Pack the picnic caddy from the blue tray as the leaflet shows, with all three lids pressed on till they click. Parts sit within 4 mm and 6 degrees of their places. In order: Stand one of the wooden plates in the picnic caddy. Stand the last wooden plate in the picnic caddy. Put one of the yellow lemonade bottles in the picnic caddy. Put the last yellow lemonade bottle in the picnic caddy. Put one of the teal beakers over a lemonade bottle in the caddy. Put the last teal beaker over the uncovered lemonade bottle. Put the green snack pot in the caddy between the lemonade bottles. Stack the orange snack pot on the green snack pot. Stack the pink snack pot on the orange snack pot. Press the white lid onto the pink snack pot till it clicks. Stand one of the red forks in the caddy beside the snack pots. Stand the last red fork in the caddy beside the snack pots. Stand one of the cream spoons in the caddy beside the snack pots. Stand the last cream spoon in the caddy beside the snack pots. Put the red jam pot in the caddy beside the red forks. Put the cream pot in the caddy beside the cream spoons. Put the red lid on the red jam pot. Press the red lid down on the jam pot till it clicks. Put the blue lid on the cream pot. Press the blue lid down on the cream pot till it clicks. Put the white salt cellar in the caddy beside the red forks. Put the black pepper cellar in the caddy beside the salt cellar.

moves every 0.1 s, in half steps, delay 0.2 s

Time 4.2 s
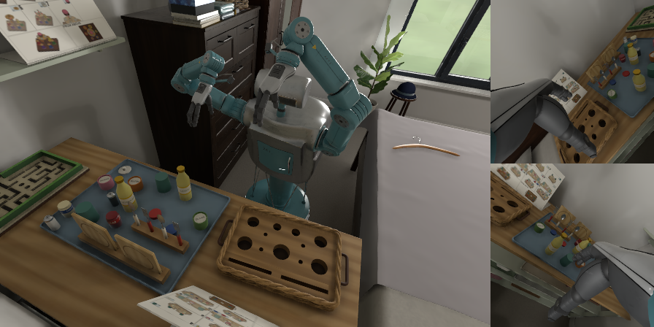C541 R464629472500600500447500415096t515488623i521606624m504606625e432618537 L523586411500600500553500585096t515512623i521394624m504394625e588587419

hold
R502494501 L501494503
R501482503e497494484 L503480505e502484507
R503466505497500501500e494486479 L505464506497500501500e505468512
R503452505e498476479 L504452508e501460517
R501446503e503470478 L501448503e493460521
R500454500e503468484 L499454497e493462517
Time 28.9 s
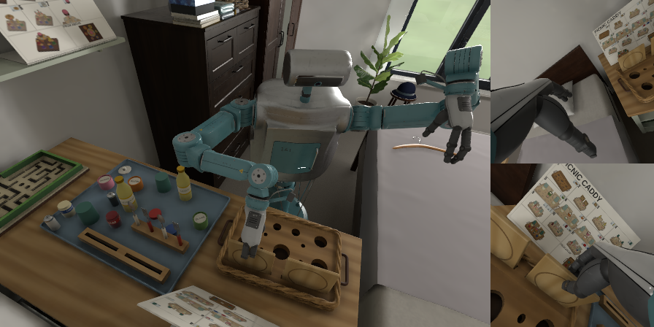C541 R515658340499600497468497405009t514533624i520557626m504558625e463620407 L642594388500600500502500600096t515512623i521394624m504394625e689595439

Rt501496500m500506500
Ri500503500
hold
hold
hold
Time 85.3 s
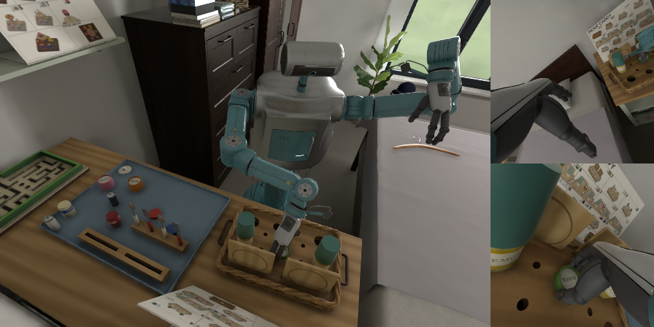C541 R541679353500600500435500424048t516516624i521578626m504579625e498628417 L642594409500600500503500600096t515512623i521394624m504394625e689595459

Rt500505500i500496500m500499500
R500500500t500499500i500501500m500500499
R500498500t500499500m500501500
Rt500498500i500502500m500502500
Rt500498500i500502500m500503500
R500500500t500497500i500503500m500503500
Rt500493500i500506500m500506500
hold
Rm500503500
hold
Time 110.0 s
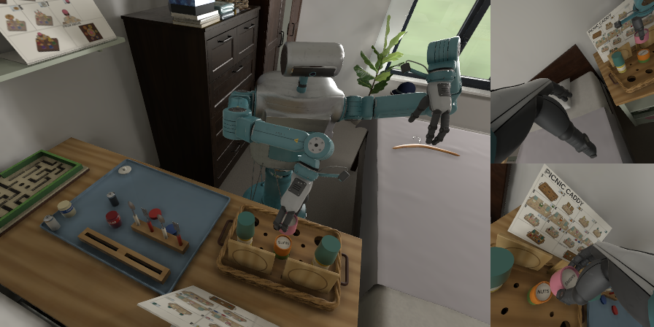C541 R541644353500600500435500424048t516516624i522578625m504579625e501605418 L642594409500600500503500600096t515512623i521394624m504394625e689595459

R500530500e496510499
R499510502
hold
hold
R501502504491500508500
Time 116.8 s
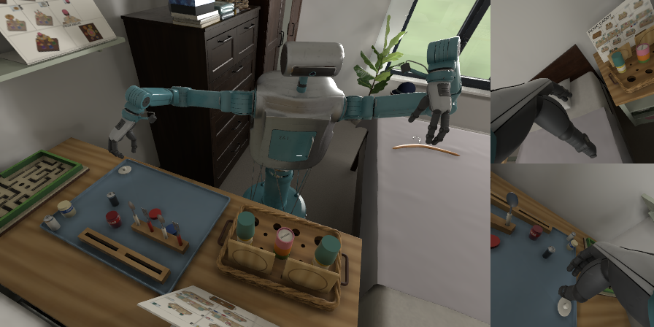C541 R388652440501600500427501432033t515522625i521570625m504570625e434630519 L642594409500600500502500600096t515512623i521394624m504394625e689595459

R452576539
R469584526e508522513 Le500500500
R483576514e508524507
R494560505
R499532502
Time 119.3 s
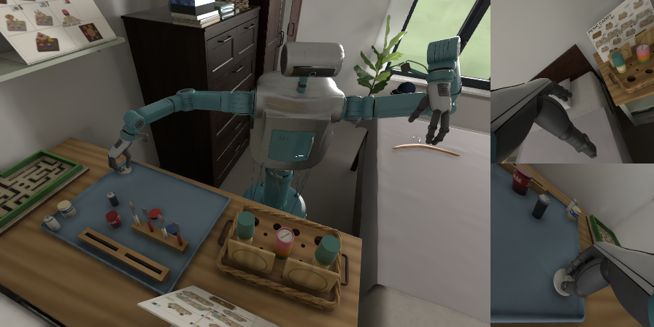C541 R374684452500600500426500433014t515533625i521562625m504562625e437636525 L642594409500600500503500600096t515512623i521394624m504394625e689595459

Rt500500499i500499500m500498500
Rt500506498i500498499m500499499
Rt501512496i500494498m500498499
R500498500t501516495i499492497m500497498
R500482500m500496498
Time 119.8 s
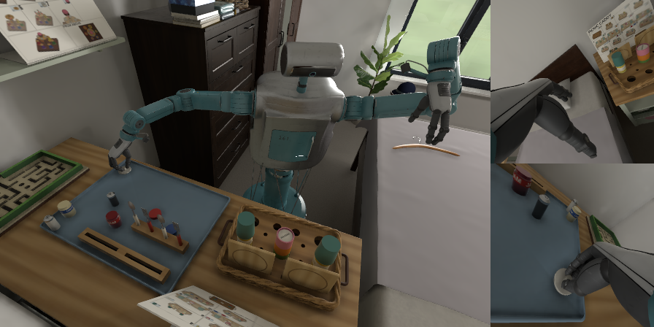C541 R374684452500600500426500433009t515536624i521560625m504560625e437636525 L642594409500600500503500600096t515512623i521394624m504394625e689595459

R503462499i499492497m500495498
R506438494t501510496i500493497e495488496
R511418487t501508497i500494498m500496498e491488489
R526412471e486482483
R542416454i500495499m500497499e484482476
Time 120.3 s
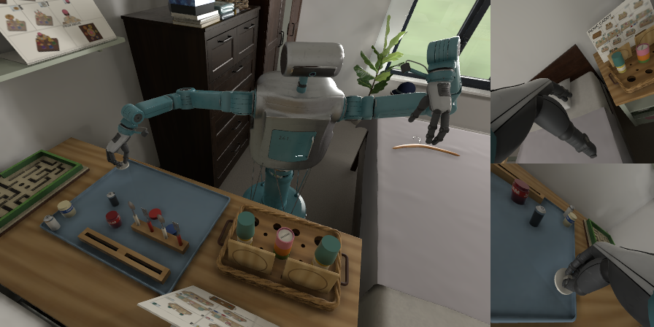C541 R375672450500600500426500433007t515537624i521559625m504560625e437634524 L642594409500600500503500600096t515512623i521394624m504394625e689595459

R555430438t501510497
R565448428i499494498
R571464422501498498500i499494498
R574474419t501511496i499493497m501496498
R576482419500498500500t501512496i500492497m501495498
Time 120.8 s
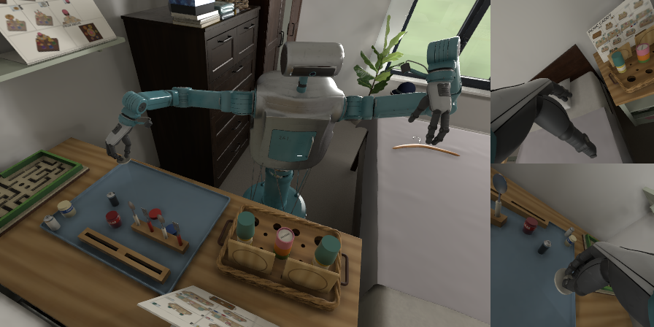C541 R391655434500600500426500432008t515537624i521559625m504560625e432628516 L642594409500600500502500600096t515512623i521394624m504394625e689595459

R576486419500496500500t501513496
R580486420
R581486423
R582484425500498500500
R584484426500496500500
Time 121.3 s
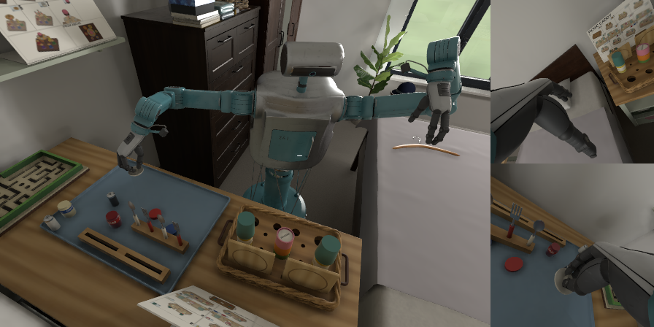C541 R412651412500600500428500431007t515538624i522559625m504560625e429622500 L642594409500600500502500600096t515512623i521394624m504394625e689595459

R587486429
R589486432
R590484434498498499500
R591484437498496499500e515472419
R593484439500496500500e522468417
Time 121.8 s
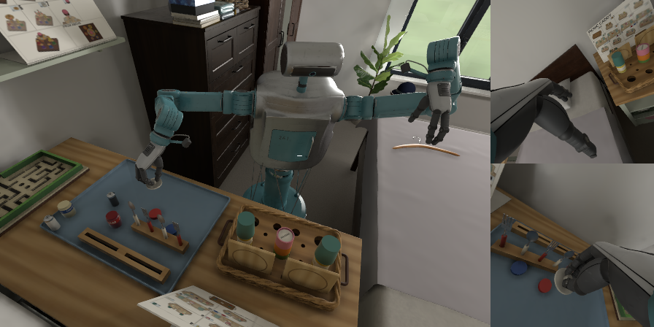C541 R436646394500600500429500429007t515538624i522559625m504560625e429616478 L642594409500600500502500600096t515512623i521394624m504394625e689595459

R595484444e529468415
R597488445501496498500e534472419
R597486445
R598482449
R601484454500498500500
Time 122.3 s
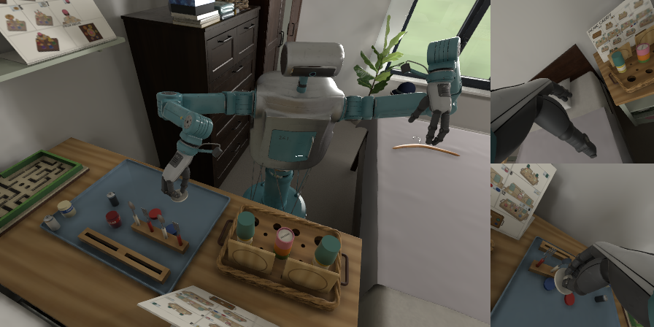C541 R462642378500600500431500427007t515538624i522559625m504560625e438608456 L642594408500600500502500600096t515512623i521394624m504394625e689595459

R604486457500496500500
R606486458e567478429
R605486460498498499500e574474433
R604484462e576478440
R605486466500496500500e578482447
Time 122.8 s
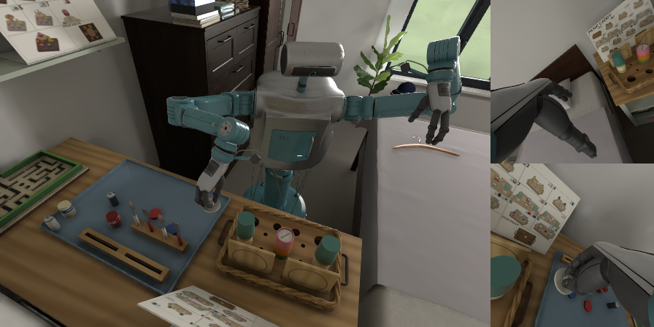C541 R490638367500600500433500426007t515538624i522559625m504560625e455602437 L642594409500600500503500600096t515512623i521394624m504394625e689595459

R606486469e585484449
R608486471e592486454
R610490472498498499500e594490461
R607500473e599494464
R605516474e594504473
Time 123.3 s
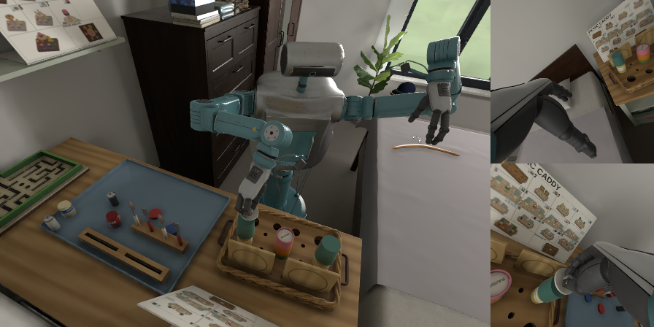C541 R519635359500600500434500425007t515538624i522559625m504560625e479598424 L642594408500600500503500600096t515512623i521394624m504394625e689594459

R591538476500498500500
R573554481
R543558489
R520552496
R506530500t502512496m500494498
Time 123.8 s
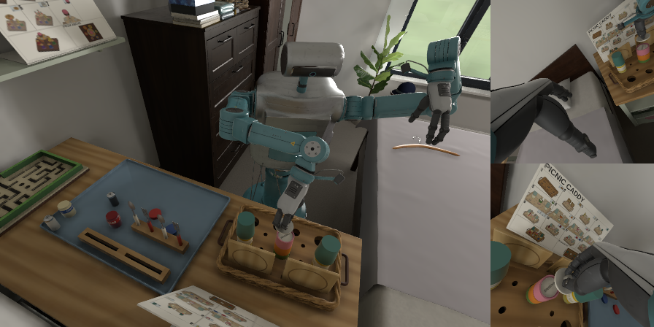C541 R541645354500600501435500424007t515538624i522559625m504560625e500603418 L642594409500600500502500600096t515512623i521394624m504394625e689595459

R502510501
hold
hold
R501502504491500508500
R501506509483500515500
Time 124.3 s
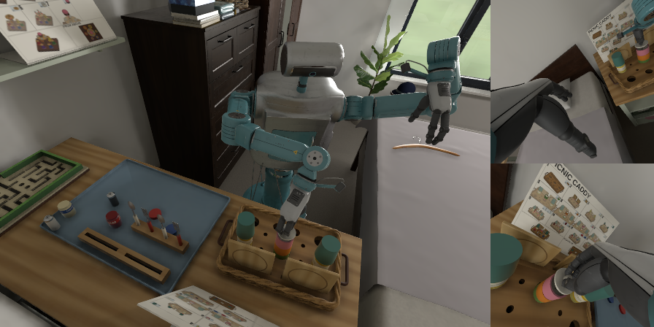C541 R541649354500600500435500424007t516538624i522559625m504559625e500606418 L642594409500600500503500600096t515512623i521394624m504394625e689595459

R503508509480500517500
R503510505483500515500
R501510503
R501510503497500503500
R505506506
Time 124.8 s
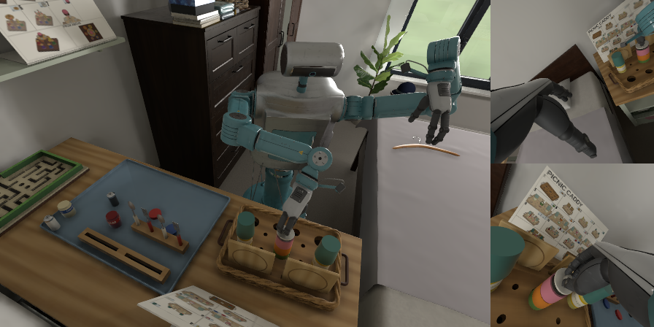C541 R542651355488598486436481425007t516538624i522559625m504559625e500606418 L642594409500600500503500600096t515512623i521394624m504394625e689595459

R506502508503500499500
R501502503509500492500
R495504494517500486500e493496502
R494504492520500483500
R496502492517500485500
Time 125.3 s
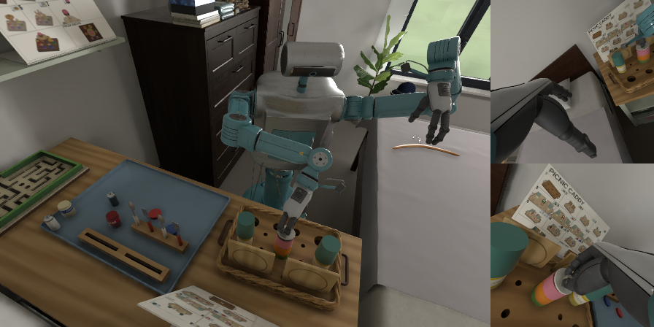C541 R542653355493599492435489425007t516538624i522559625m504559625e500606418 L642594409500600500503500600096t515512623i521394624m504394625e689595459

R495506494509500490500
R495506494
hold
hold
hold
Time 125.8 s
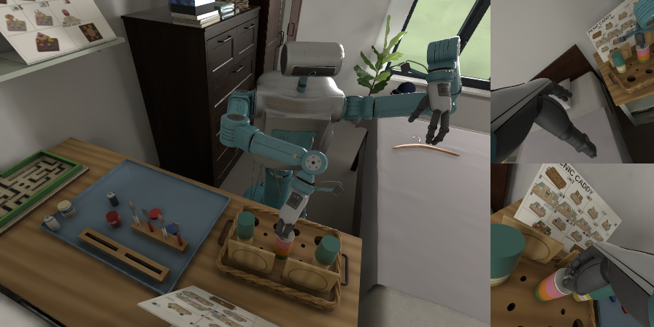C541 R541653354500600500435500424007t516537624i522559625m504559625e499607417 L642594409500600500503500600096t515512623i521394624m504394625e689595459

R500510500t501520492i498487495m500492496
R500516500t503529486i498481492m501489494
R501522503t503530486m501489494
R501528503t503531485i500481492m501488494
R499530502t503532484i500480491
R499530502t504532483m500489496
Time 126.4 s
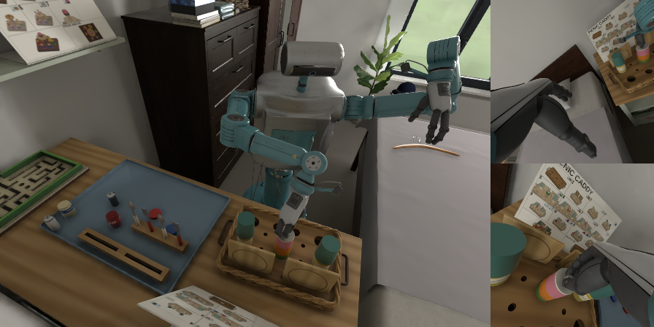C541 R542654355500600499435499424005t516538624i521558624m504559624e499608417 L642594409500600500503500600096t515512623i521394624m504394625e689595459

R498530499
Rt504530485i496484493m501488496
hold
hold
R496528501t505527486i498487493m502487495
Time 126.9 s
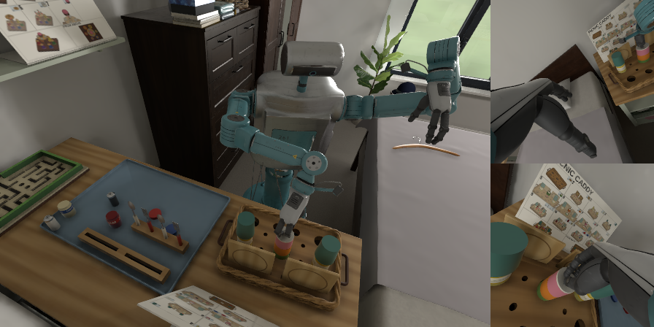C541 R542654355500600498435499424001t514542622i521553623m502562625e499608417 L642594409500600500502500600096t515512623i521394624m504394625e689595459

R496520501t505526487i499488494
R494512498t506525488m503487496
R494506498
R494500498t505526487
R496500499t505525488
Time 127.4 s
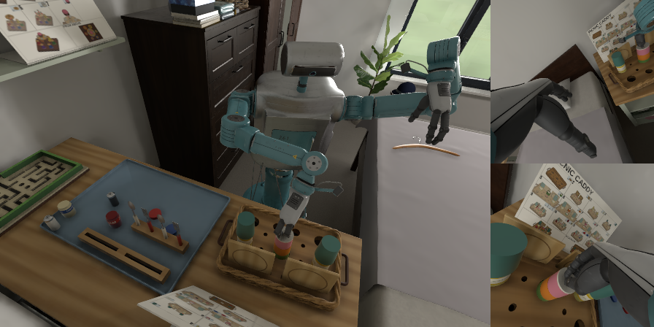C541 R542654354500600499435499424001t514542622i522553623m503563625e499608417 L642594409500600500503500600096t515512623i521394624m504394625e689595459

hold
Rt504523489i498489495
hold
R500502500t504521490i498490495
R500498500t505520491m501487495
R500496500i498491496
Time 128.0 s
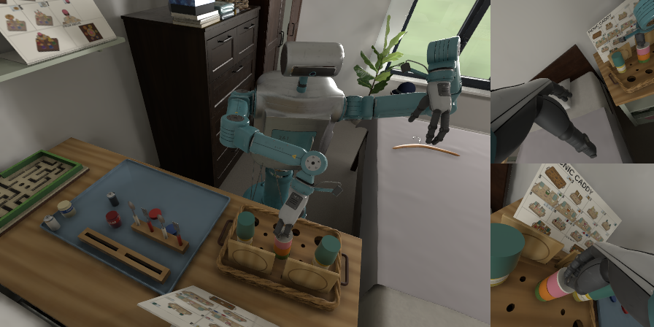C541 R541654354500600500435500424001t513543622i522553623m503564626e499608417 L642594409500600500503500600096t515512623i521394624m504394625e689595459

Rt505517493i499493497
Rt504512495i499496498m502489495
R500498500
hold
Rt504514495i499495498m502488496
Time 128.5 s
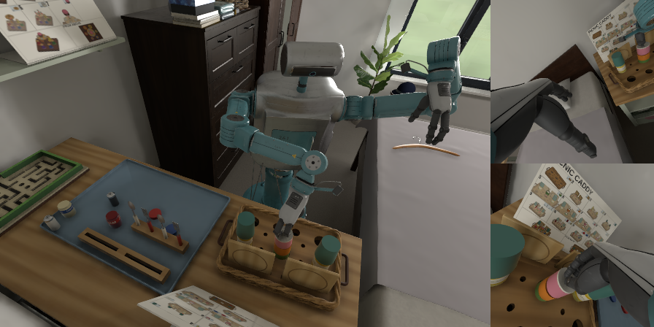C541 R541653354500600500435500424001t513542622i522553623m503564626e499607417 L642594409500600500503500600096t515512623i521394624m504394625e689595459

Rt505516493i499493497m502487495
R500502500t505517493
Rt504513495i499495498m501489496
R500504500t501504498i499498499m500496499
Rt500499500i500501500m500501500
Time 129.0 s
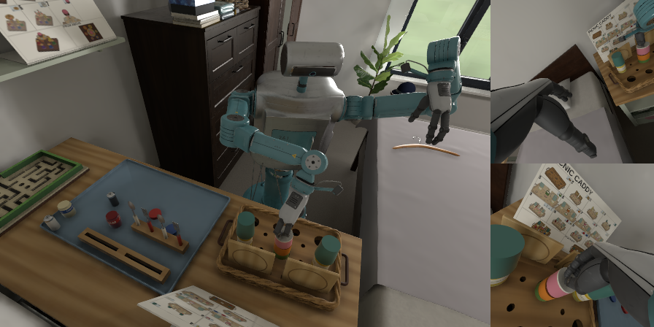C541 R541653354500600500435500424001t513543622i522553623m503565626e499607417 L642594409500600500503500600096t515512623i521394624m504394625e689595459

R500502500t500499500i500502500
Rt500498500i500502500m500502500
Rt500498500i500503500m500502500
Rt501491501i500507501m500505500
Rt502486501i500512502m501506499
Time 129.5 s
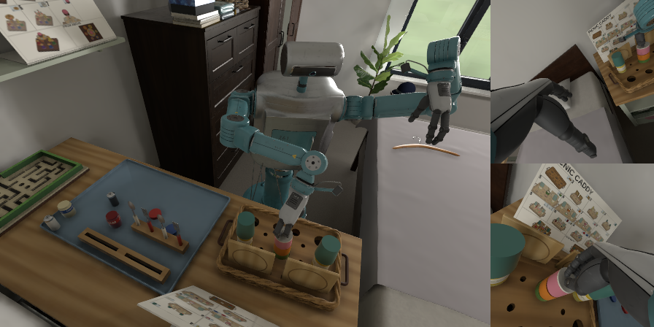C541 R541653354500600500435500424005t513540623i522555623m503567626e499608417 L642594409500600500503500600096t515512623i521394624m504394625e689595459

Rt502485501i499514502
Rt501493501i499507501m501499499
Ri499501501m501496500
R498488499m501495500
R496464499
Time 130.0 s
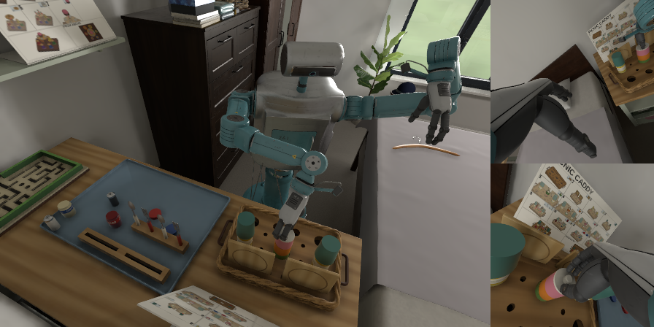C541 R541654354500600500435500424029t515526624i521569625m504571625e499608417 L642594409500600500503500600096t515512623i521394624m504394625e689595459

R483444501500498500500t500503500i500497500m500496500
R459434504499496502500t501507499i500495499m500498500
R433444506499494502500t500501500i500498500m500498500e440464519
R414460506497492501500t501506499i500495499m500497499
R402476505497492503500t500498500i500501500m500499500
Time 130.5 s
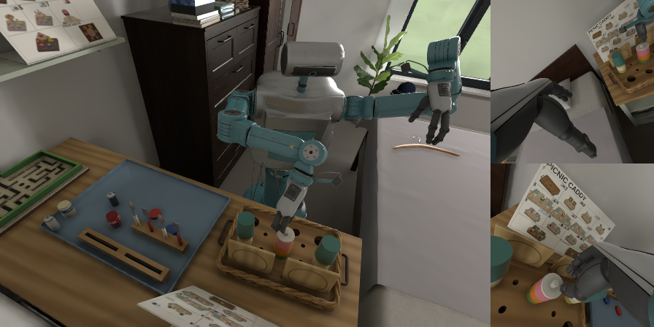C541 R535642355499600499437499423020t515530624i521564625m504566625e492601420 L642594409500600500503500600096t515512623i521394624m504394625e689595459

R398486505497490503500
R397492507497488503500t500497501
R399494508495488503500
R399494508495488503500e420506546
R397492507495488503500e428502549
